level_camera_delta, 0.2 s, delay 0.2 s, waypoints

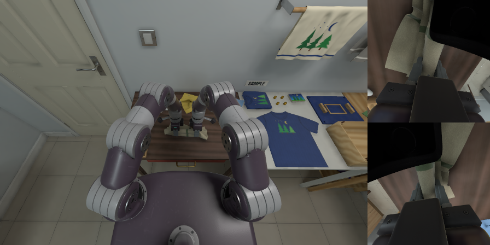R 79 808 440, 0 99 -15, 2 15 99, 31. L -48 809 446, 0 99 -13, -2 -13 -99, 32. Base. Head 0 57. Camera 1618, 0 84 54, 100 0 0

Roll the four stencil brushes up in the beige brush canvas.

R499498464471500500494 L499498464471500500497 B500501500 E505500
